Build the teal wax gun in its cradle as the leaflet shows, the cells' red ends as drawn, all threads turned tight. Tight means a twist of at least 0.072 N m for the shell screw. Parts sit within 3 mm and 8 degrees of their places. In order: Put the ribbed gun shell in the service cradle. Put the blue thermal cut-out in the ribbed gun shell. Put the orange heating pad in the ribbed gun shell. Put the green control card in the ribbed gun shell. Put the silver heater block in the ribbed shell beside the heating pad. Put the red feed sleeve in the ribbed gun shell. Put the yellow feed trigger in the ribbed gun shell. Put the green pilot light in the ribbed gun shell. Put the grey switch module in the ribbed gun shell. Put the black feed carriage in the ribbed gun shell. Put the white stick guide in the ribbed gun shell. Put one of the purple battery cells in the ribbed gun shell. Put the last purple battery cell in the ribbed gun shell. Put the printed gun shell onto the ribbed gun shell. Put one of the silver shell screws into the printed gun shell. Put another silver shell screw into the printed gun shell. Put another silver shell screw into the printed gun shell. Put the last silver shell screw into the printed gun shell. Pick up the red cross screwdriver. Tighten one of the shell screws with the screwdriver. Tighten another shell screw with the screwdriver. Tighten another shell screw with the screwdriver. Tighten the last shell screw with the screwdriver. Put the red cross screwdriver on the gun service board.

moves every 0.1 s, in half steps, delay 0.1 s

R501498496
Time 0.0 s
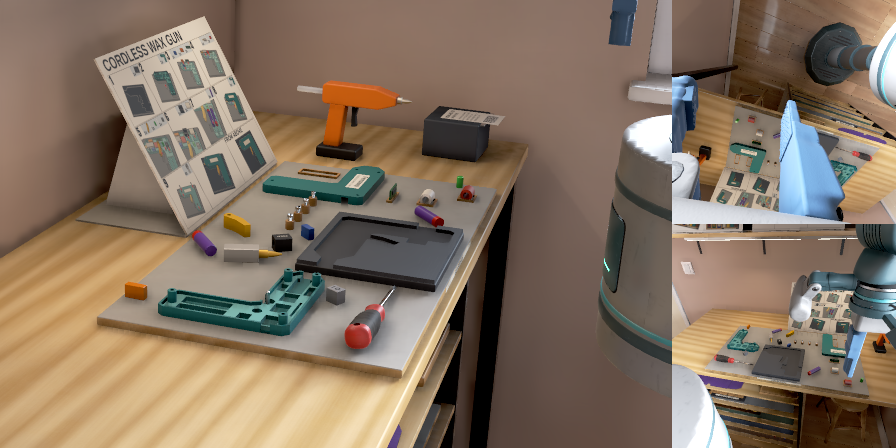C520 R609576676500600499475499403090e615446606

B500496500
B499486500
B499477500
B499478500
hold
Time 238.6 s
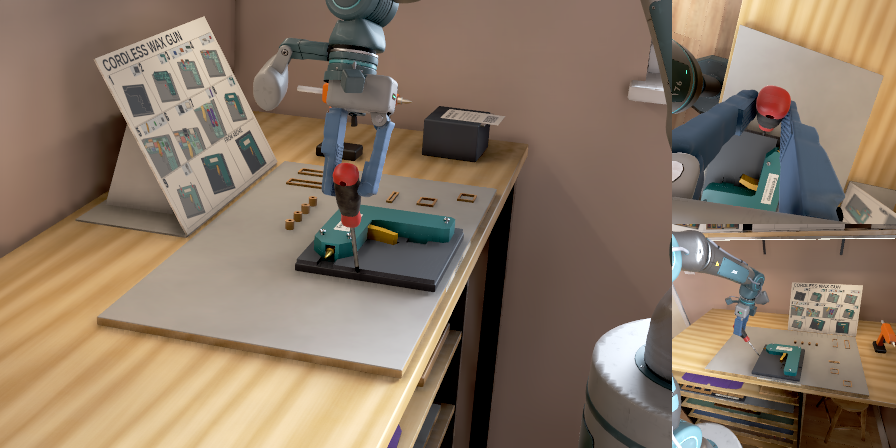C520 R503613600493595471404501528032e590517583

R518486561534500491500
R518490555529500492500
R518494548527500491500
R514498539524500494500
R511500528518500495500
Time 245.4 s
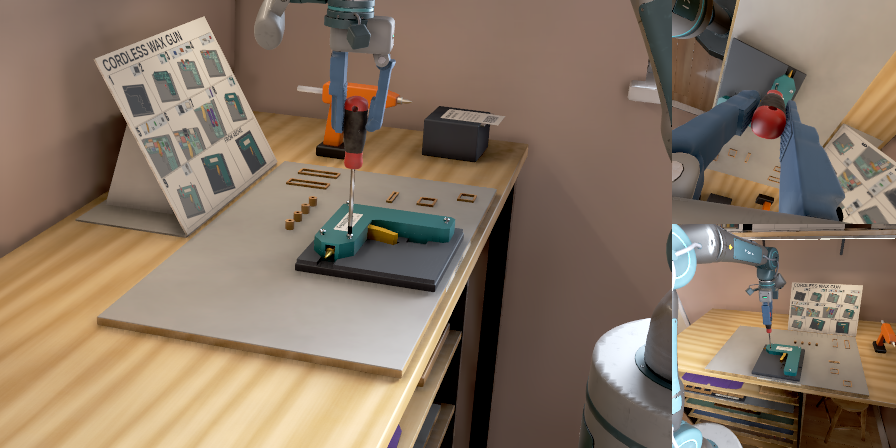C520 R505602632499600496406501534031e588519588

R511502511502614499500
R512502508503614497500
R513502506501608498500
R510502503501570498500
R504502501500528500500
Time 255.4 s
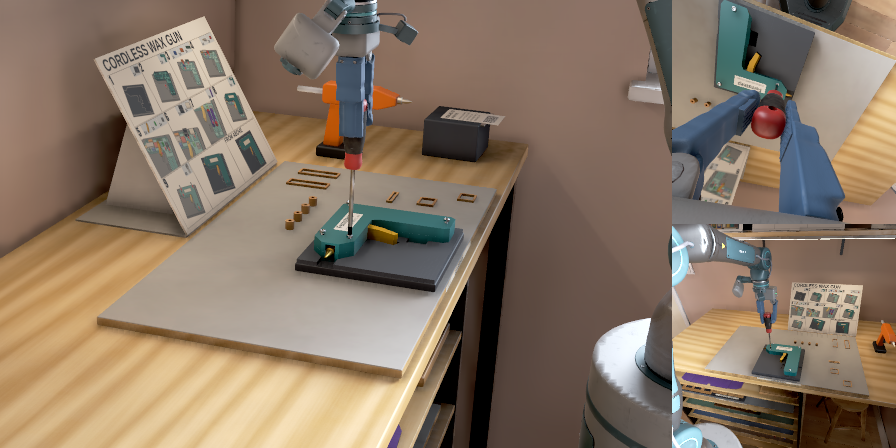C520 R507602627505600498452501413031e587519587

R492502514503628503500
R495502517503628503500
R499502518504628501500
R502502517504628499500
R505502518504626499500
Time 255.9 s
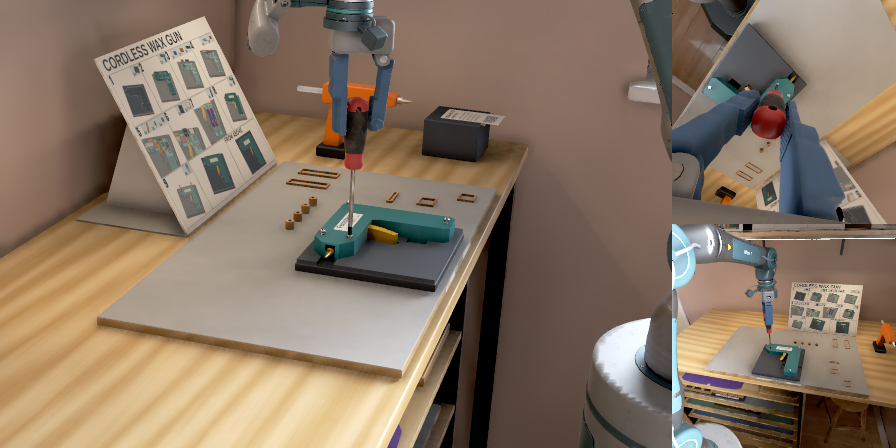C520 R505602631501600496400501504031e587519588

R510502515504626499500
R513502514504628499500
R514502510505628497500
R512502508503620497500
R509502505502578499500
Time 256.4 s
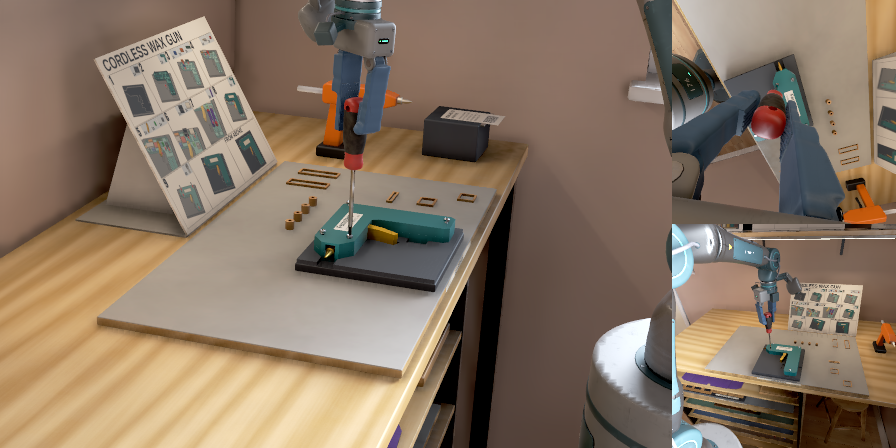C520 R507602634498600499467500595031e589518588

R506502502502534499500
hold
hold
R501496498501492498500
R497492497501478498500
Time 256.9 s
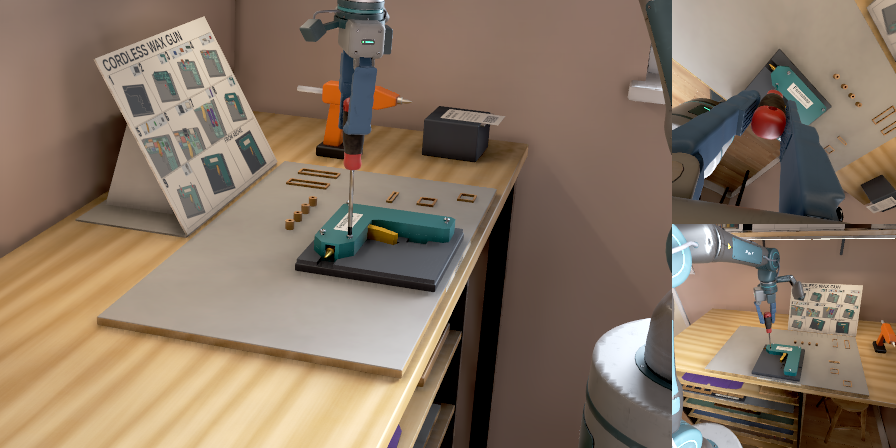C520 R507602634498600500481500598031e589518588

R492492492500440500500
R491496487500404500500
R492498483499382502500
R495498482499376502500
R499496481499376502500
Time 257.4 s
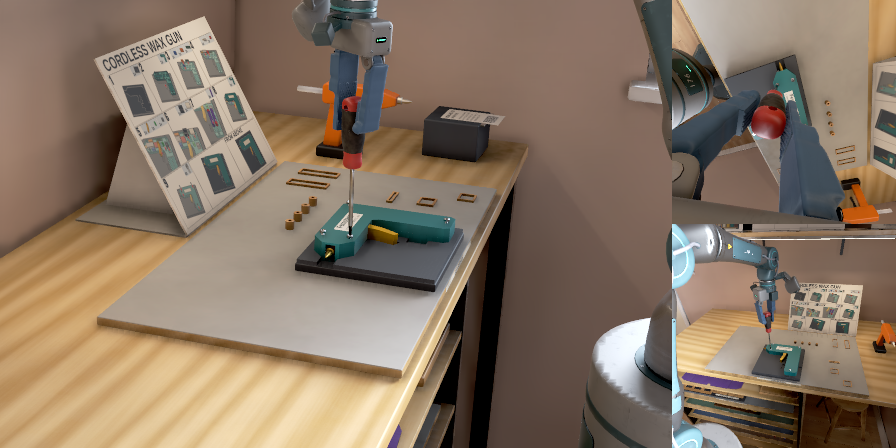C520 R505602632500600499422501562031e588519588

R503496482498376501500
R507496483498376501500
R509498484498376499500
R513498485500378500500
R516498488500378500500
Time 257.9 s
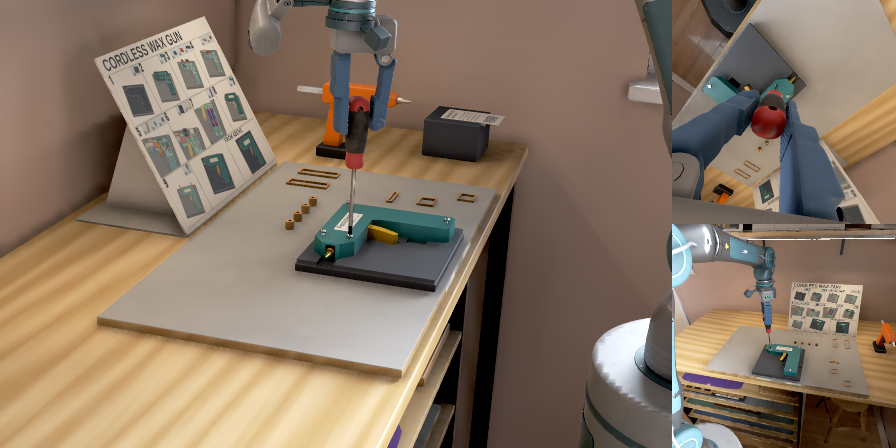C520 R506602628501600497409500459031e588518586

R519496491498376499500
R518496495499376498500
R519498499501376498500
R518498501501376498500
R517498505501378498500
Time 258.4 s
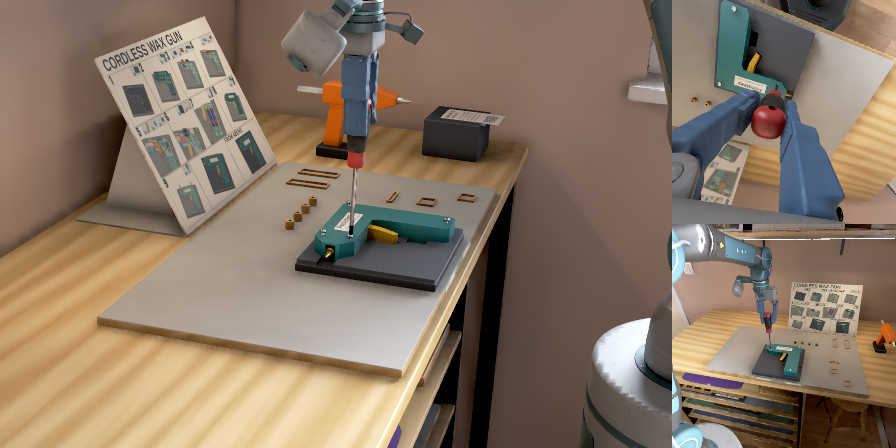C520 R510602627503600499494499400031e591517585

R516498509501378498500
R513498512500376500500
R510498515500376500500
R506496516502376499500
R502498515502376499500
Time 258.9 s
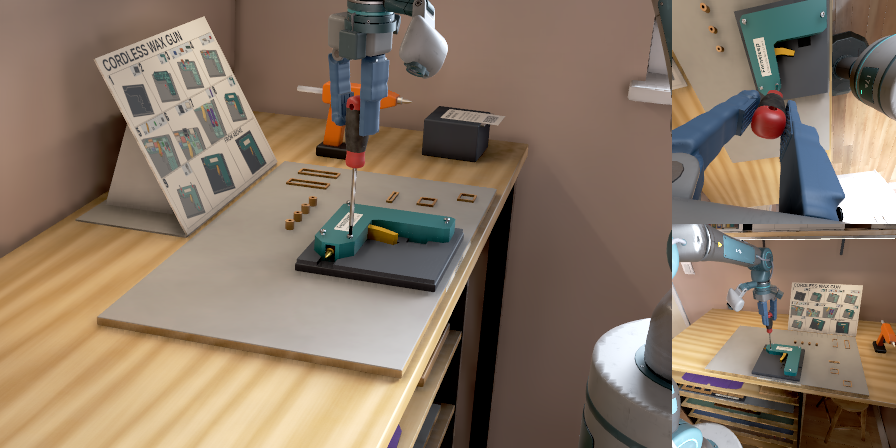C520 R513602630502600501585498448031e593516585

R501498513504376501500
R499500510504386501500
R501502502502426501500
R503504497502478499500
R503502488502542499500
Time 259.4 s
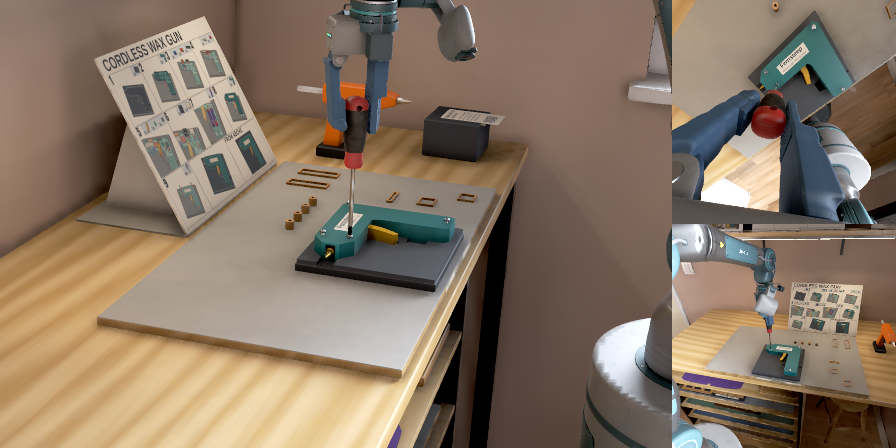C520 R512602632500600503595499531031e594516585

R505502483500594500500
R501502480498622499500
R499502481498628501500
R492502483498628501500
R490502485499626502500
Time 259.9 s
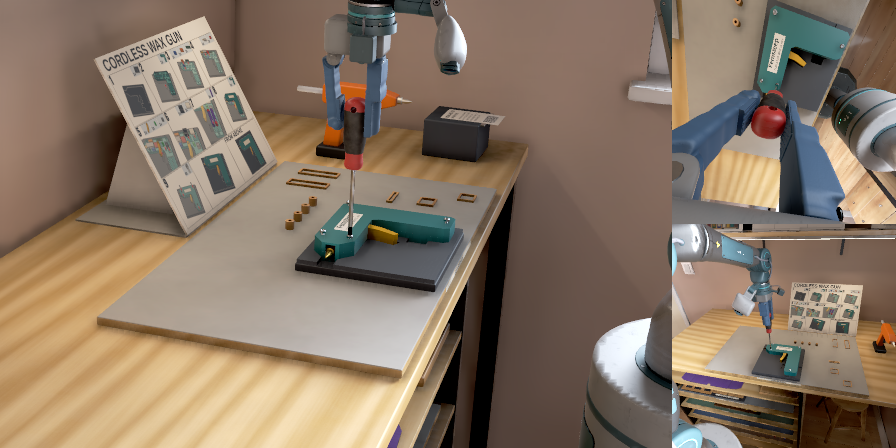C520 R512602629503600503586499449031e593516584

R487502488499626502500
R486502490499628504500
R485502496501628504500
R484502500501628504500
R484502504501628504500
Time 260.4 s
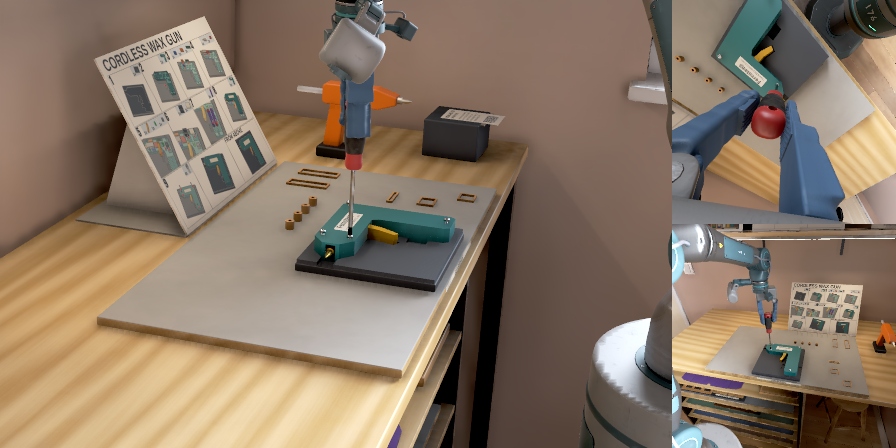C520 R509602627505600500494500400031e589518586

R486502506503628505500
R489502511503628503500
R490502514503628503500
R493502517503628503500
R497502518504628501500
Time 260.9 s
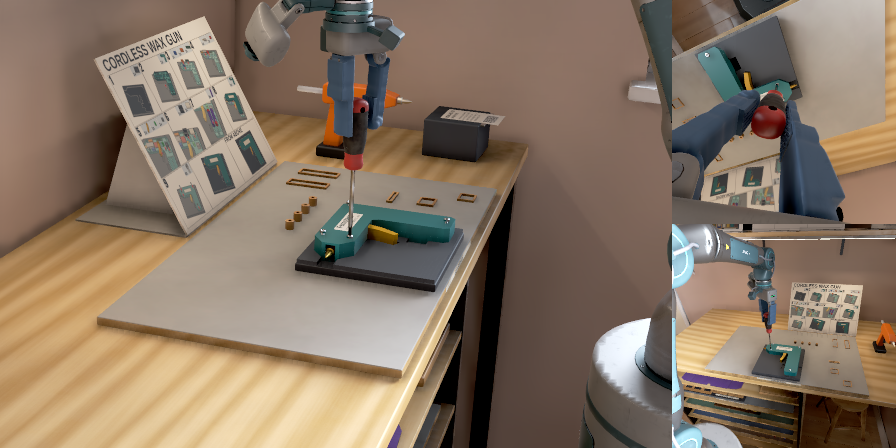C520 R505603629503600496408501461031e587519588

R502502517504628501500
R505502518504628499500
R510502515504628499500
R513502514504628499500
R514502510504626499500
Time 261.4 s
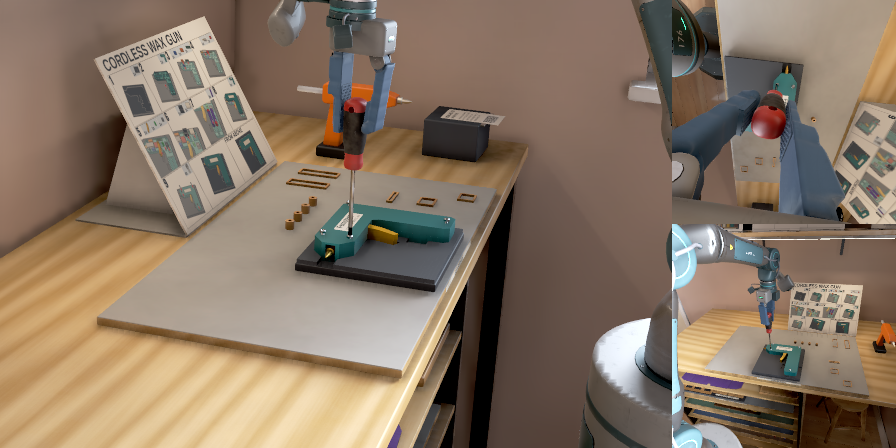C520 R506603633499600497424501565031e588518588

R512502508502618499500
R509502505502578499500
R504502501502534499500
hold
hold
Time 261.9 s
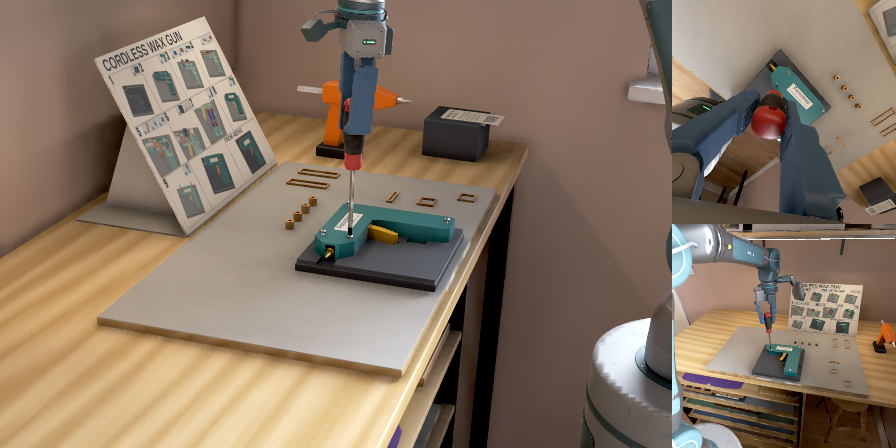C520 R507603634498600500480500598031e589518588

hold
R501496498502494501500
R497490497502480501500
R492492492502442501500
R491496487500404500500
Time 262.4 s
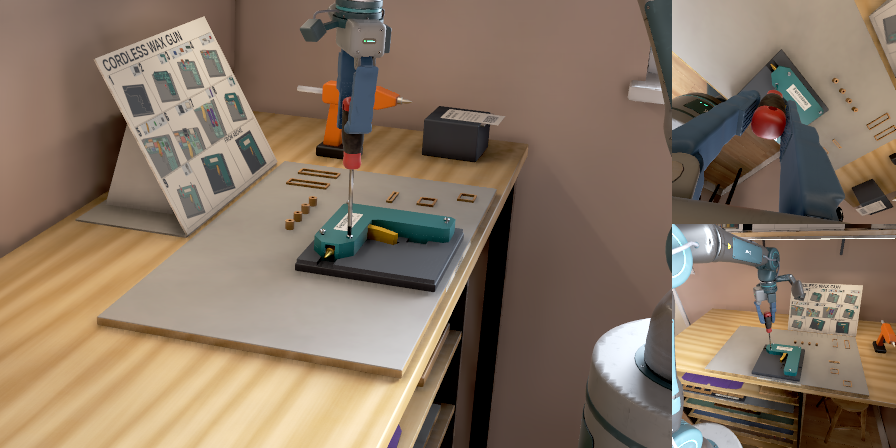C520 R506602634499600500455500589031e589518588

R492500483498380499500
R495498482498376499500
R499496481499376502500
R503496480499378502500
R507496481498378501500
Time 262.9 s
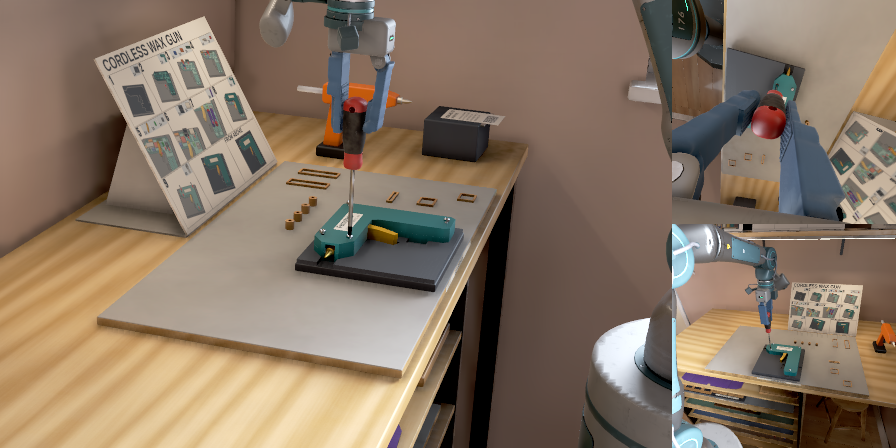C520 R505602630500600498401500512031e588518587

R509498484498376499500
R513498485498376499500
R516498488500376500500
R519498491500376500500
R520498495499376498500
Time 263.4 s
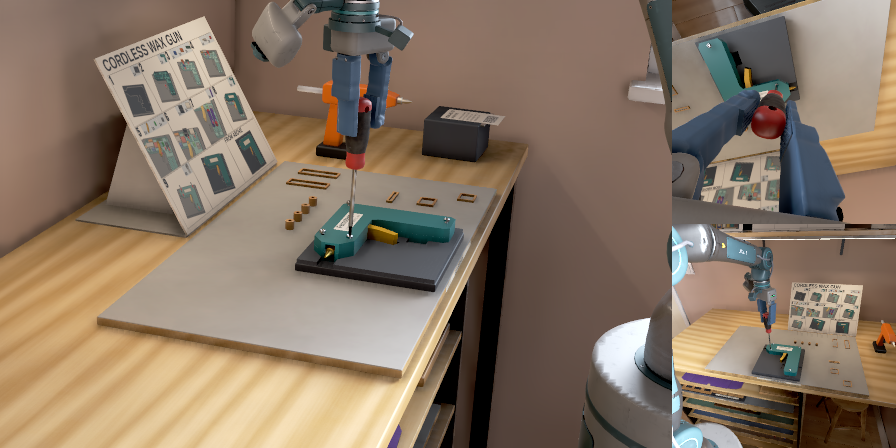C520 R508602627502600499453500412031e590517585

R519498499499378498500
R518496501499378498500
R517496505501376498500
R516498509501376498500
R513498512501376498500
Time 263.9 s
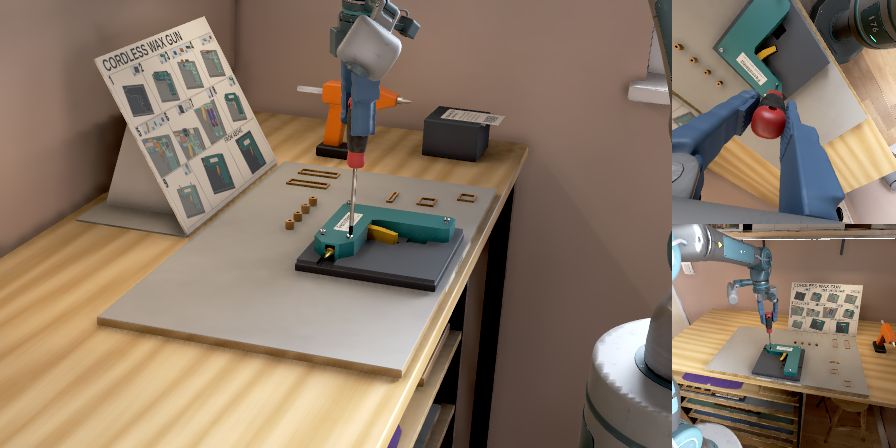C520 R512602628503600500547499411031e592516584

R511498513501378498500
R506498516502376499500
R504498516502376501500
R500498515502376501500
R499500510502386501500
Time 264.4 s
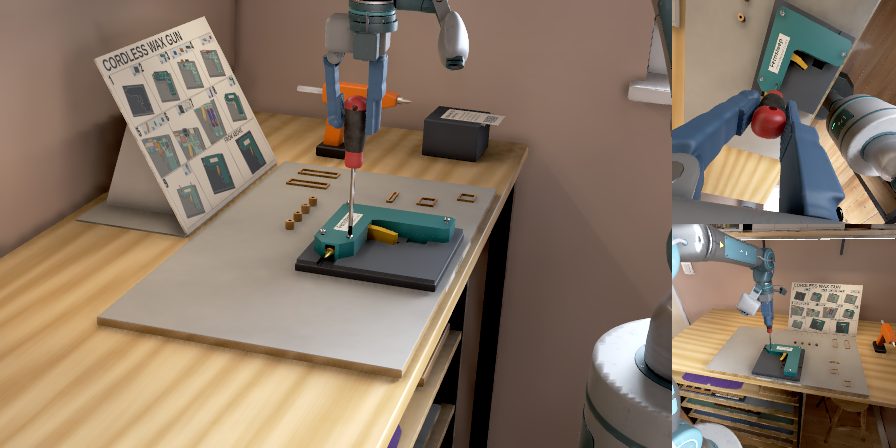C520 R513602632501600502600499500031e593516585

R499502502502426499500
R504504495502478499500
R506502487502542499500
R505502483500594500500
R501502480498622499500
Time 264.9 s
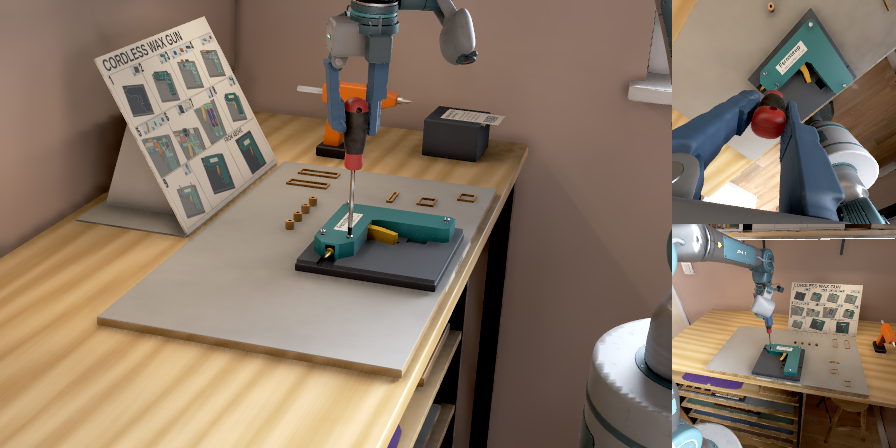C520 R513603631501600504600499502031e594516584

R497502481498628501500
R494502484498628501500
R492502485498626501500
R487502488499626502500
R486502490499628502500
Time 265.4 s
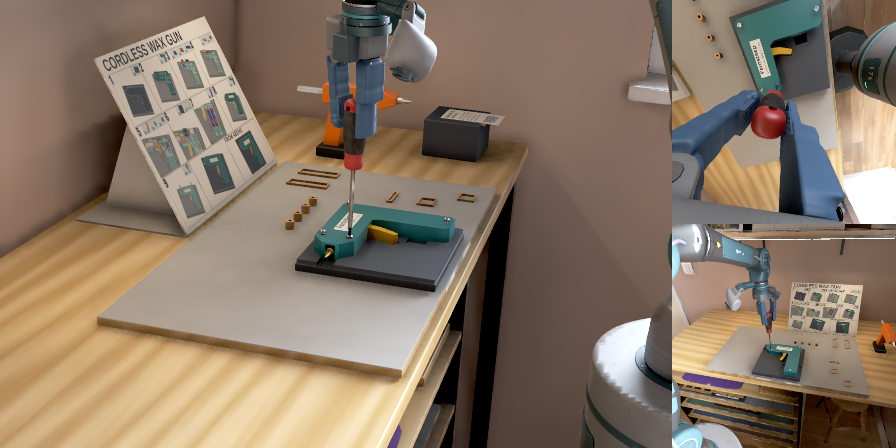C520 R511603627505600502547500412031e591517584

R485502496501628504500
R485502500501628504500
R484502504501628504500
R485502508501628502500
R487502511503628503500
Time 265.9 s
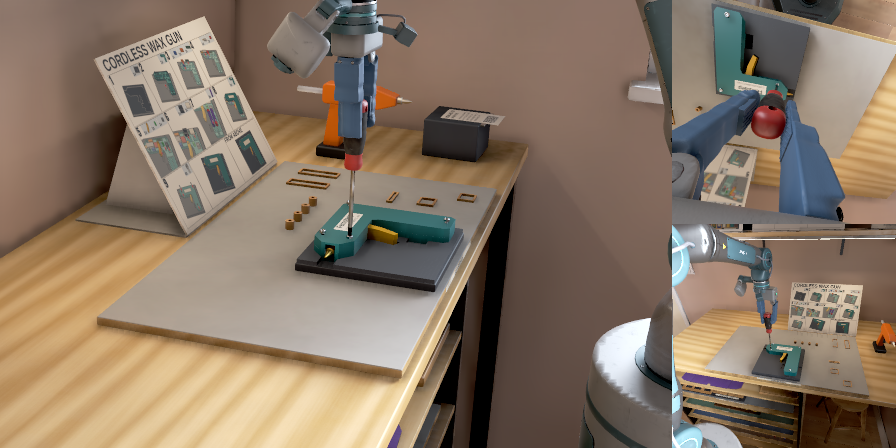C520 R507603627504600498442501418031e587519587

R490502514503628503500
R496502515505628504500
R499502518504628501500
R502502517504628501500
R505502518504628499500
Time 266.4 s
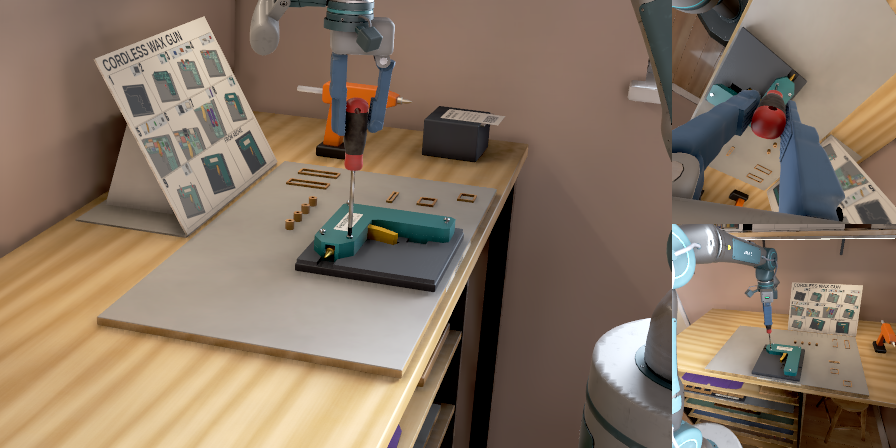C520 R505603631500600496401501515031e587519588

R510502515504628499500
R513502514504628499500
R514502510502628499500
R512502508503618497500
R509502505503578497500
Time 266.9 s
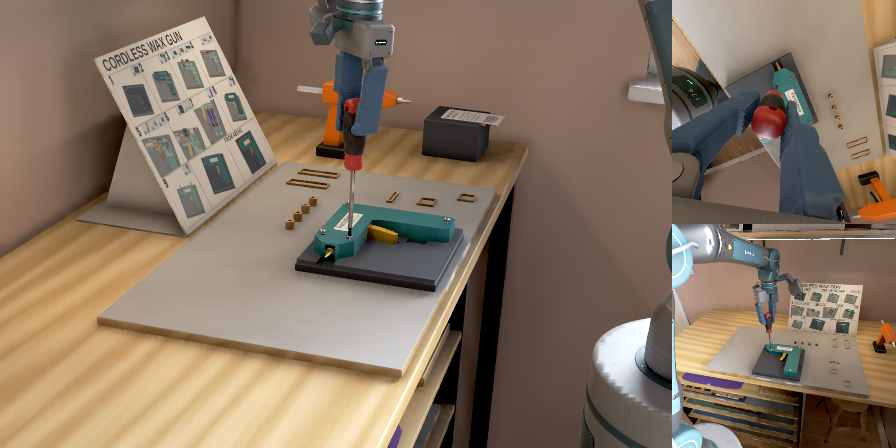C520 R507603634498600499467500594031e589518588

R506502502502534499500
hold
hold
hold
R499496498501494498500
R495490496501478498500
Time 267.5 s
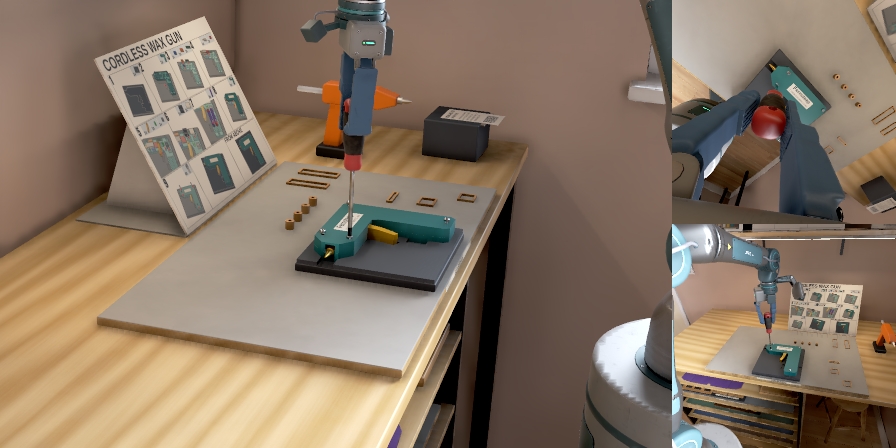C520 R507603634498600500481500598031e589518588

R492492492501440498500
R491496487500402500500
R492500483499382502500
R495498482499378502500
R501496482498376501500
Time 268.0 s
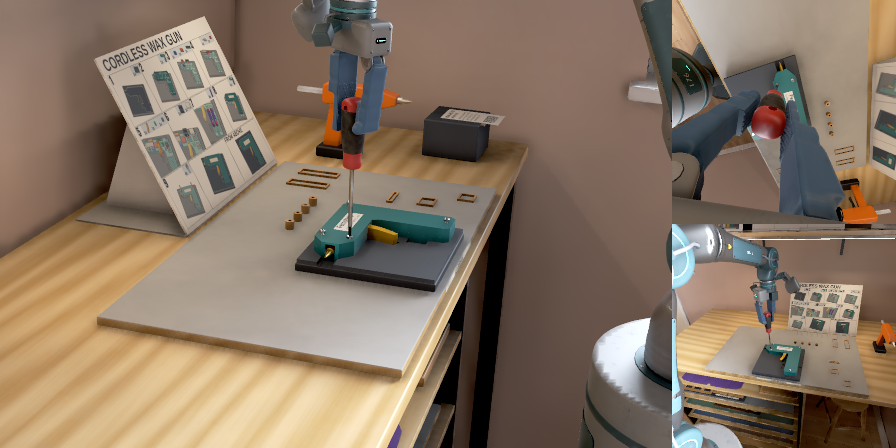C520 R505602632499600499422500562031e588519588

R503496480498376501500
R507496483498376501500
R509498482500378500500
R513498485500378500500
R516498488500376500500
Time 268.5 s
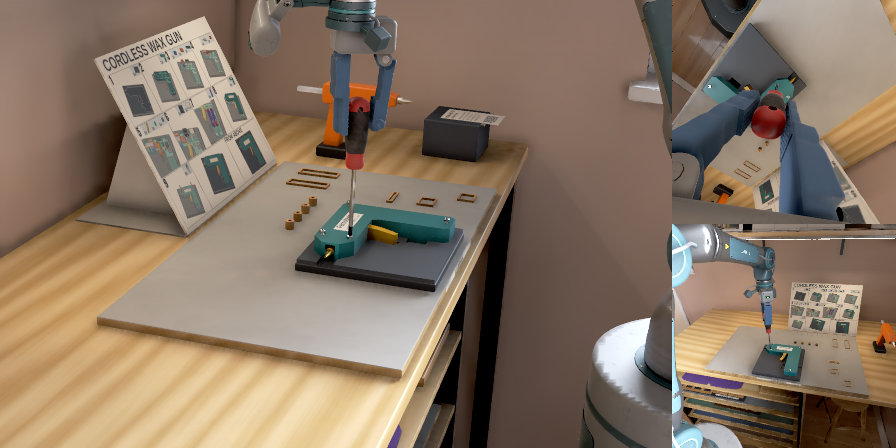C520 R506602628501600498409500459031e589518586

R519496493499376498500
R518498495499376498500
R518498497499376498500
R518498501499376498500
R519498505499378498500
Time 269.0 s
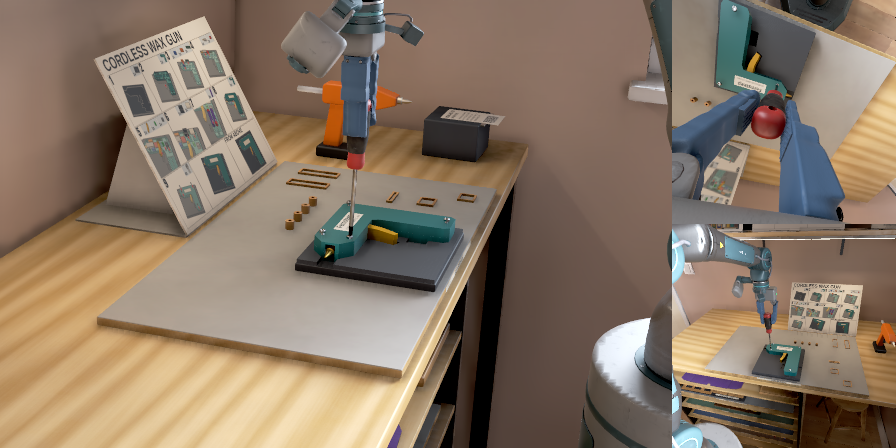C520 R510602627503600499494500400031e591517585

R516498509501378498500
R513498512501376498500
R511498513501376498500
R506498516501376498500
R504498516500376500500
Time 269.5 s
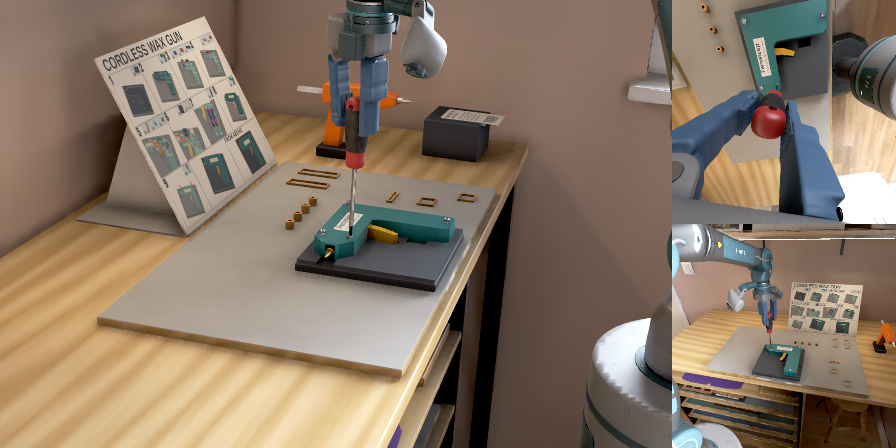C520 R513602630503600501586498448031e593516585

R500498515502376501500
R499500510502386501500
R501502502502426501500
R504504495502476499500
R506502487501540498500
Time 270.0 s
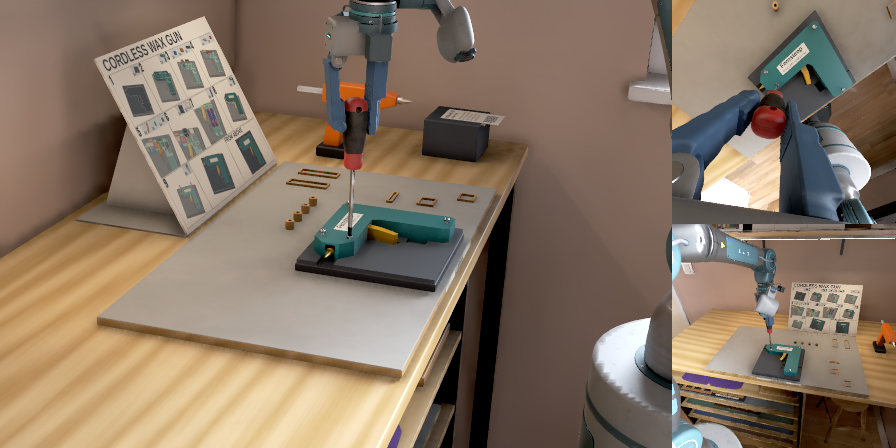C520 R512603633500600503595499532031e594516585

R505502483501590498500
R501502480498616499500
R499502481498620499500
R494502484498620501500
R492502485498620501500
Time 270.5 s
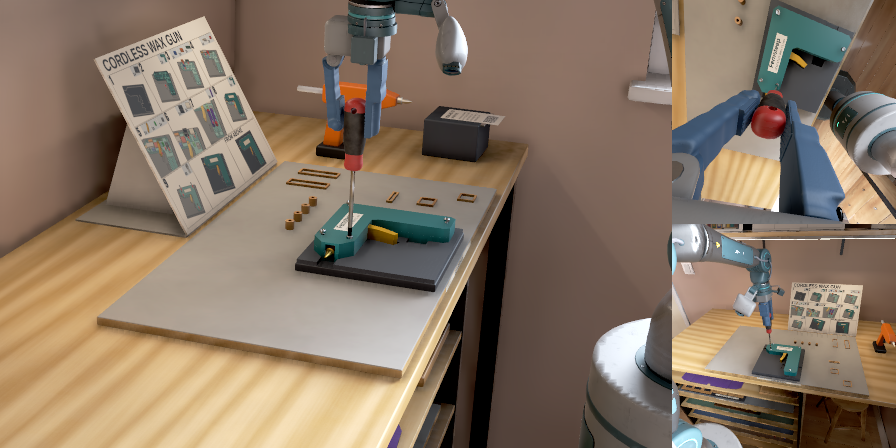C520 R512603629503600504589499454031e593516584

R489502487499620502500
R489502489499620502500
R487502494499620504500
R486502498499622504500
R485502500501622502500
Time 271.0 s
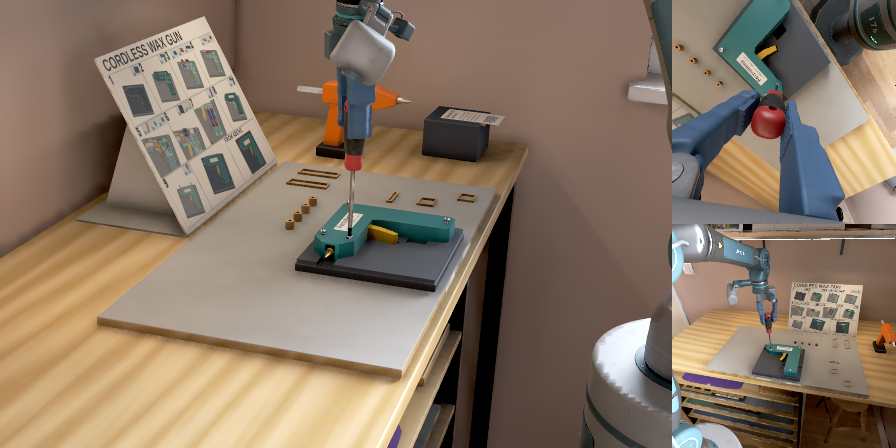C520 R509603627505600500505500400031e589518585

R484502504501620502500
R488502507503620503500
R489502511503620503500
R492502512503622503500
R496502515504622501500
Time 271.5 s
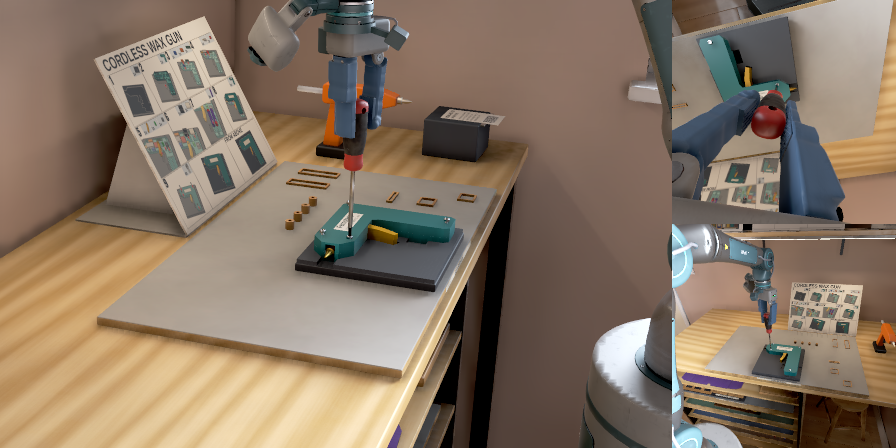C520 R506603628503600497416501445031e587519587

R500502516504620501500
R502502517504620499500
R506502516504622499500
R510502517502622499500
R511502513502622499500
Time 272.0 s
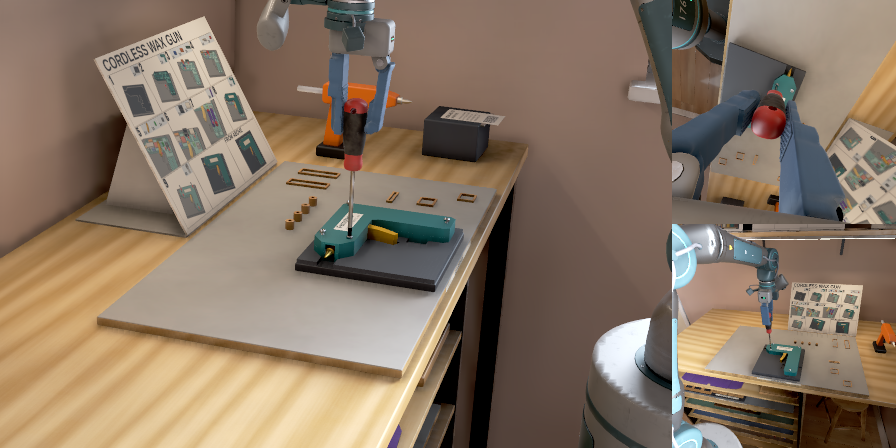C520 R505603632499600497410501544031e588519588

R510502509503616497500
R507502504503578497500
R506502500502536499500
R504502499
hold
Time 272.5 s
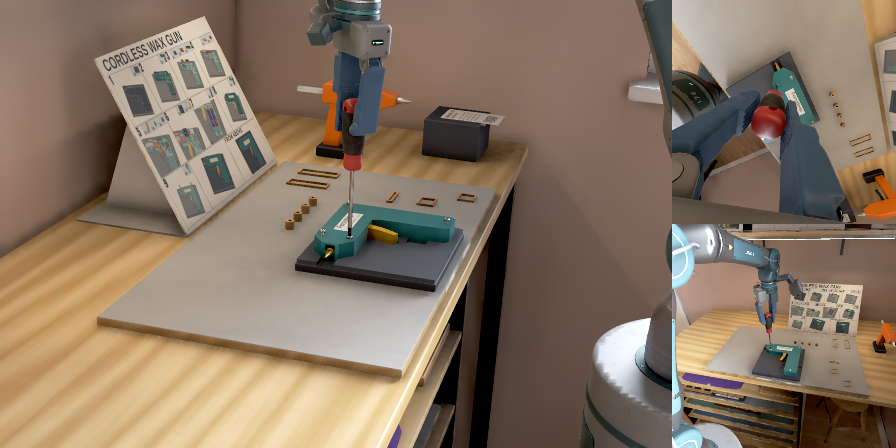C520 R506603634498600499453500588031e589518588

R502502499501506498500
hold
hold
R502502499501496498500
R501500498501486498500
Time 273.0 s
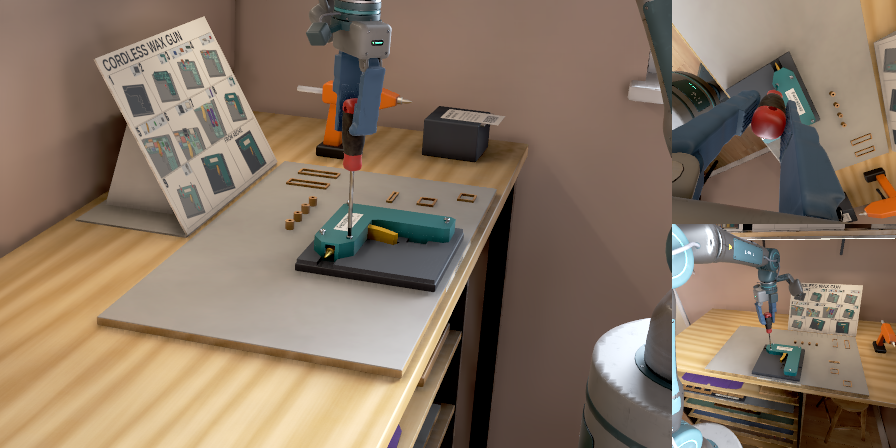C520 R506603634498600499453500588031e589518588

R501498498
R503492497
R505486497502500501500
R503480497502492501500
R495480495500452500500
